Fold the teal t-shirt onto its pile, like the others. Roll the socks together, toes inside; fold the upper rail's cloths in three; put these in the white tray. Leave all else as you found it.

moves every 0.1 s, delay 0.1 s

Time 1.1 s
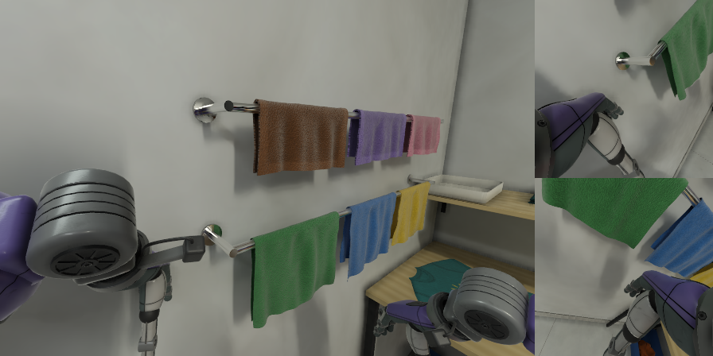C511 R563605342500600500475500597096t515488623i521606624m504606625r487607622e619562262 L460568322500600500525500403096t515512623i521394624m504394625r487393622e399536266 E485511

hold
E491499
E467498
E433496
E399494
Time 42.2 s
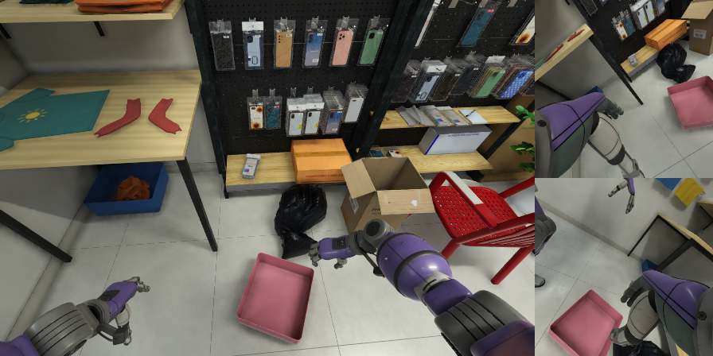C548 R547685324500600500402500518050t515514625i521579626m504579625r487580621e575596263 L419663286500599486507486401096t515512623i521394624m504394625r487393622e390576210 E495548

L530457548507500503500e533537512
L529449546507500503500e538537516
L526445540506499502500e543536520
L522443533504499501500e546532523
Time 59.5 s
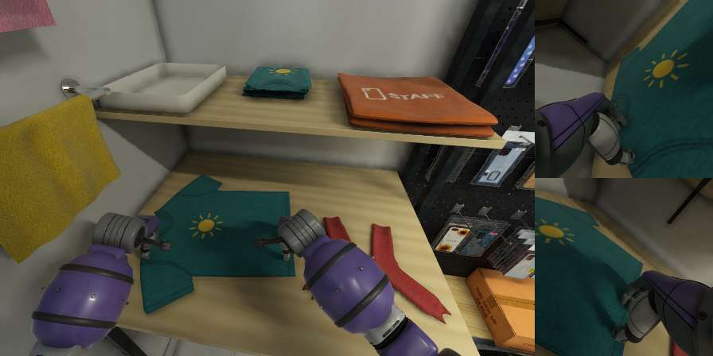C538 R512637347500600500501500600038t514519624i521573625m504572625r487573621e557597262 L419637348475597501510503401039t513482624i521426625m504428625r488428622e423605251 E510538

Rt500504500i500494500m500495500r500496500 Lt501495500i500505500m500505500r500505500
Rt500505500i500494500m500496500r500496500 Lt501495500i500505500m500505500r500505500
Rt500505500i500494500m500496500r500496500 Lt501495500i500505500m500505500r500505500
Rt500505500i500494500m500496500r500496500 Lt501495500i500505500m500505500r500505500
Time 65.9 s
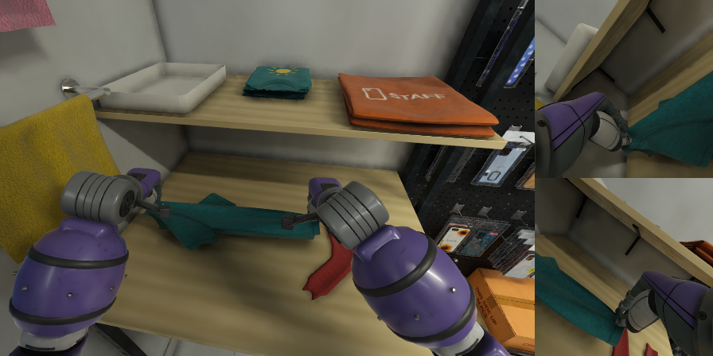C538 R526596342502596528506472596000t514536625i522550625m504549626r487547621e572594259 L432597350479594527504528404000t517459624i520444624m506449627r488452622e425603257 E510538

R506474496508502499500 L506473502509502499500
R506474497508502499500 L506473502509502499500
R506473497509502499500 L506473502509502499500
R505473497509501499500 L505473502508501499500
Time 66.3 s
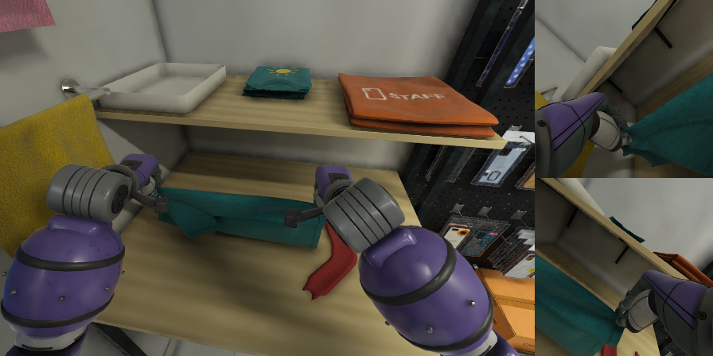C538 R528586341504592539508461592000t514536625i522550625m504549626r487547621e573593260 L435586351480590539502540408000t517459624i520443624m506449627r488452622e425603259 E510538

R505473497508501499500e506494504 L505473502508501499500
R504473497508502499500e505494506 L505473503509502499500
R503474498508502499500 L504474503508503499500
R503473499508502499500 L503473503508503499500
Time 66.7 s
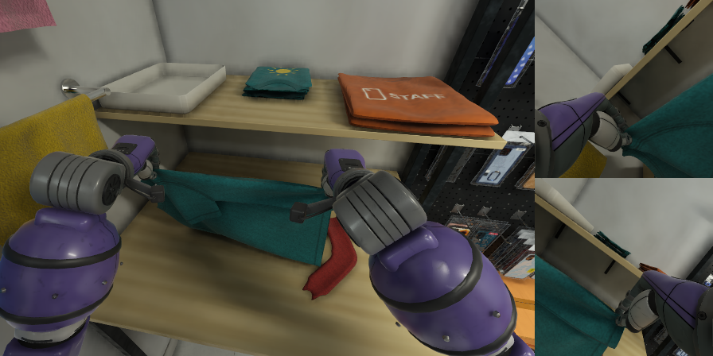C538 R531574340506586550510450586000t514536625i522550625m504549626r487547621e575591261 L437574352483585550501550414000t517459624i520443624m506449627r488451622e425601262 E510538

R503472499508502499500 L503472503508503499500
R502474499507502499500 L503474503507503499500
R502473499507502499500 L502473503507504499500
R502474499507502499500 L502474503507504499500
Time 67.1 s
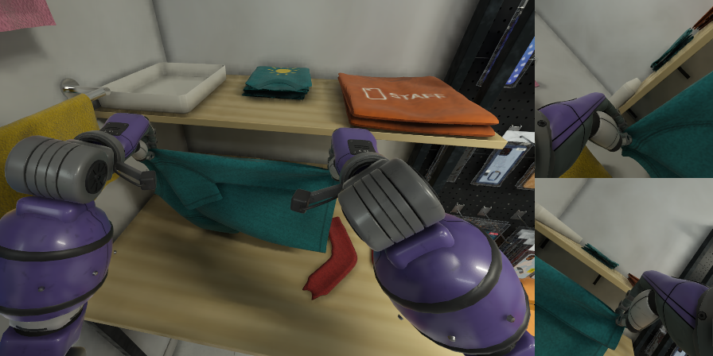C538 R532561340509579560512439579000t514536625i522550626m504549626r487547621e574588266 L439561354487579560497561420000t517459624i520443625m506449627r488452622e424598268 E510538

R502479499506501499500 L502479502506503499500
R501485500504501499500e502493505 L501485502505501499500
R501492500e502495503 L501492501
R500497500501500500500e501498501 L500497501
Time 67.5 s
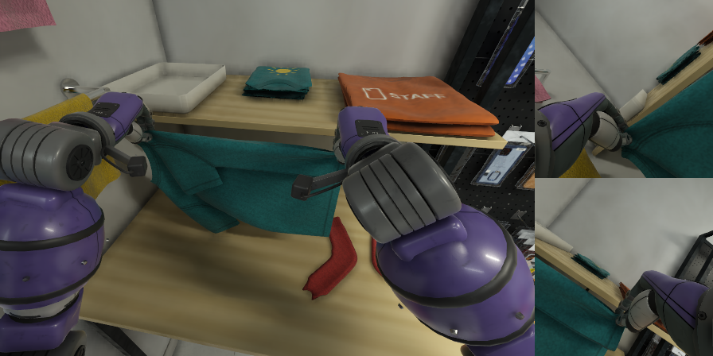C538 R532554340511575565512434574000t514536624i522550626m504549626r487547621e574586268 L439554355490574566495566425000t517459624i520443625m506449627r488452622e424597270 E510538

R500500500 L500500500500501500500
hold
hold
hold
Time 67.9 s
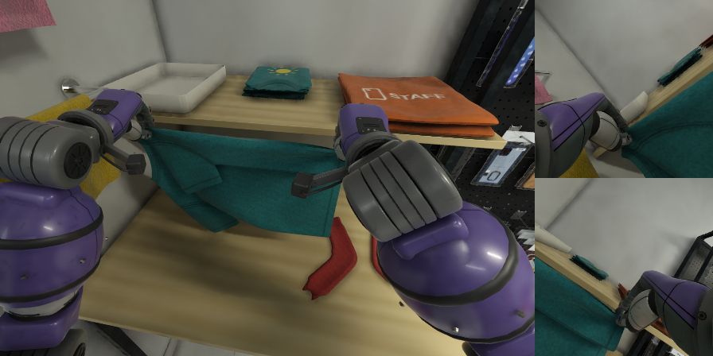C538 R533553340511574566512433573000t514536624i522550626m504549626r487547621e575585268 L440553355490574567495567426000t517459624i520443625m506449627r488452622e424597271 E510538

hold
hold
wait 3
B497500500
B490500500
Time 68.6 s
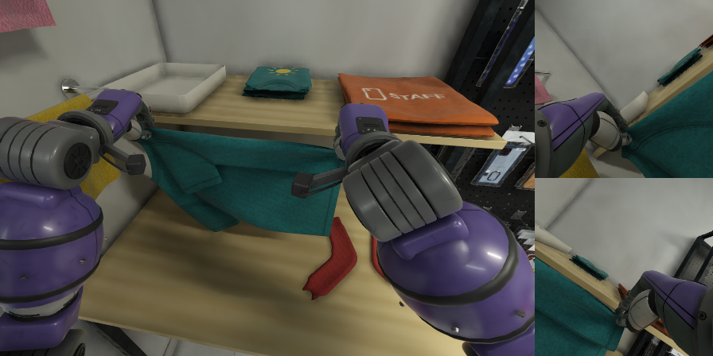C538 R533553340511574566512433573000t514536624i522550626m504549626r487547621e575585268 L440553355490574567495567426000t517459624i520443625m506449627r488451622e424597270 E510538

B478501500
B465502501
B454502501
B445502501
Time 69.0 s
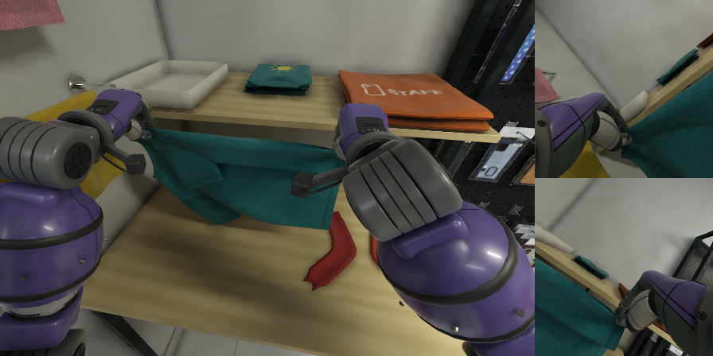C538 R532553340511575566512433574000t514536624i522550626m504549626r487547621e574585267 L439553355490574567495567426000t517459624i520443625m506449627r488451622e424597269 E510538

B439502500
B435503500
B433503501
B433503501
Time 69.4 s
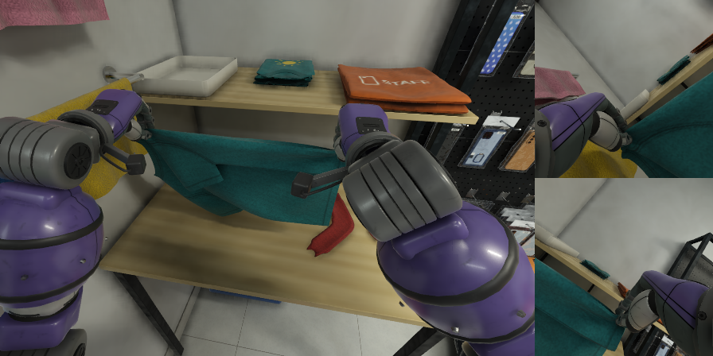C538 R532553340511574566512433573000t514536624i522550626m504549626r487547621e575585268 L439553355490574567495567426000t517459624i520443625m506449627r488451622e424597270 E510538

B438503501
B442502501
B451502501
B461502500
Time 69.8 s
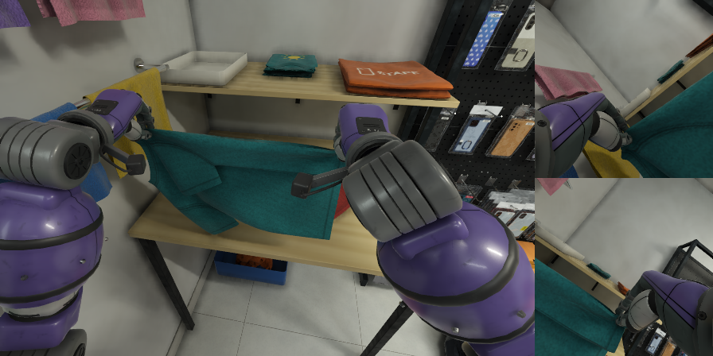C538 R533553340511574566512433573000t514536624i522550626m504549626r487547621e575585268 L440553356490573567495567426000t517459624i520443625m506449627r488452622e424597271 E510538

B473501500
B485500500
hold
hold
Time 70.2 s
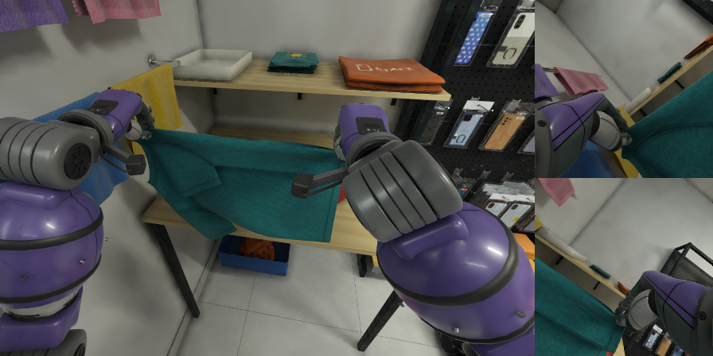C538 R533553340511574566512433573000t514536624i522550626m504549626r487547621e575585269 L440553356490573567495567426000t517459624i520443625m506449627r488452622e424597271 E510538

hold
hold
hold
hold
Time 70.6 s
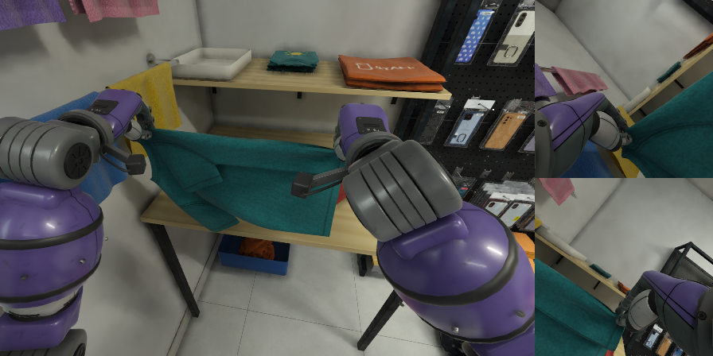C538 R533553340511574566512433573000t514536624i522550626m504549626r487547621e575585268 L440553356490574567495567426000t517459624i520443625m506449627r488452622e424597270 E510538

hold
hold
hold
hold
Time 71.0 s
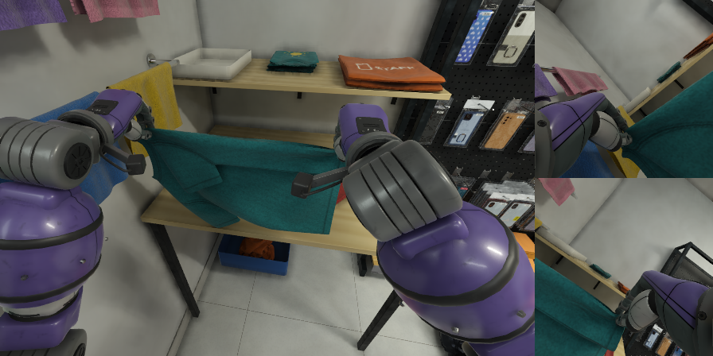C538 R533553340511574566512433573000t514536624i522550626m504549626r487547621e575585268 L440553355490574567495567426000t517459624i520443625m506449627r488452622e424597270 E510538

hold
hold
hold
hold
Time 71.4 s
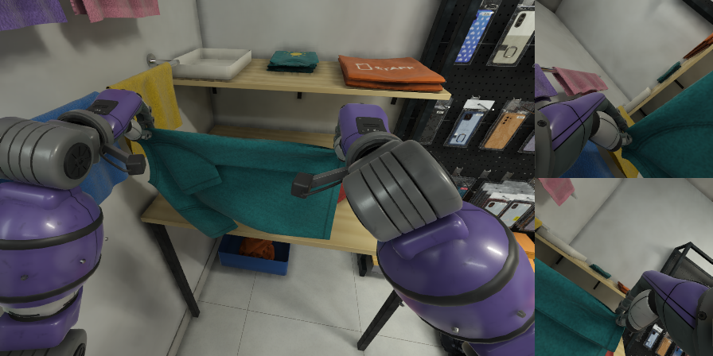C538 R533553340511574566512433573000t514536624i522550626m504549626r487547621e575585268 L440553355490574567495567426000t517459624i520443625m506449627r488452622e424597270 E510538

hold
hold
hold
hold
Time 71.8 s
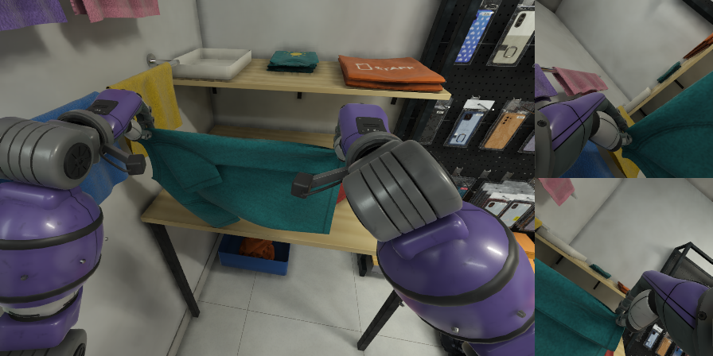C538 R533553340511574566512433573000t514536624i522550626m504549626r487547621e575585268 L440553355490574567495567426000t517459624i520443625m506449627r488452622e424597270 E510538

hold
hold
hold
hold
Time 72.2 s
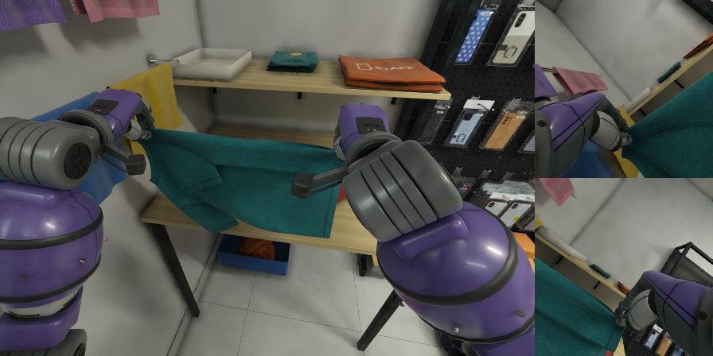C538 R533553340511574566512433573000t514536624i522550626m504549626r487547621e575585268 L440553355490574567495567426000t517459624i520443625m506449627r488452622e424597270 E510538

hold
hold
hold
hold
